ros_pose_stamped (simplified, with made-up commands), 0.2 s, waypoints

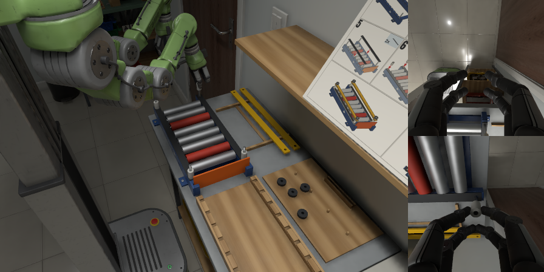R 492 234 121, 22 -1 -97, 1 100 -1, 14, tips 18 -15 146, 18 15 146, -18 5 143, -18 -7 143. L 433 493 150, 0 0 -100, 100 -1 0, 31, tips 18 23 147, 18 -23 147, -18 -23 147, -18 23 147. Base. Camera 118 -758 799, 25 69 -68, 92 -39 -5
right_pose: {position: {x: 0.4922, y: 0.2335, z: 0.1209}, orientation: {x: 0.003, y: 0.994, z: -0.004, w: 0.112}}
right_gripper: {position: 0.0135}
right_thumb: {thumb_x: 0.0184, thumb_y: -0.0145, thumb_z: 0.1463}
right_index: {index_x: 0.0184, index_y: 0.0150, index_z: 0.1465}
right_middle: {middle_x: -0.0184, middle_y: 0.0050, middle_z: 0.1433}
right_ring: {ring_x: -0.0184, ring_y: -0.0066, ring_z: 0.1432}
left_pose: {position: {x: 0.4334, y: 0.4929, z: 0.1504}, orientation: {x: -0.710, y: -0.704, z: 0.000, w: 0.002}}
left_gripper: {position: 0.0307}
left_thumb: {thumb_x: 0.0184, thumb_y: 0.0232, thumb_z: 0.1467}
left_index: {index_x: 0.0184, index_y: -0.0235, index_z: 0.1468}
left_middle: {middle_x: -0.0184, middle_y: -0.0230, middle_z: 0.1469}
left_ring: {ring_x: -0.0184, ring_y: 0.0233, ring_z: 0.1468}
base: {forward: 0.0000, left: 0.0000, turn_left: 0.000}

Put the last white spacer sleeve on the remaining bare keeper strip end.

right_pose: {position: {x: 0.4916, y: 0.2335, z: 0.1008}, orientation: {x: 0.003, y: 0.994, z: -0.004, w: 0.112}}
right_gripper: {position: 0.0000}
right_thumb: {thumb_x: 0.0185, thumb_y: -0.0036, thumb_z: 0.1415}
right_index: {index_x: 0.0184, index_y: -0.0028, index_z: 0.1395}
right_middle: {middle_x: -0.0184, middle_y: -0.0031, middle_z: 0.1394}
right_ring: {ring_x: -0.0184, ring_y: 0.0010, ring_z: 0.1395}
left_pose: {position: {x: 0.4334, y: 0.4929, z: 0.1505}, orientation: {x: -0.710, y: -0.704, z: 0.000, w: 0.002}}
left_thumb: {thumb_x: 0.0184, thumb_y: 0.0235, thumb_z: 0.1467}
left_index: {index_x: 0.0184, index_y: -0.0229, index_z: 0.1467}
left_middle: {middle_x: -0.0184, middle_y: -0.0231, middle_z: 0.1468}
left_ring: {ring_x: -0.0184, ring_y: 0.0234, ring_z: 0.1467}
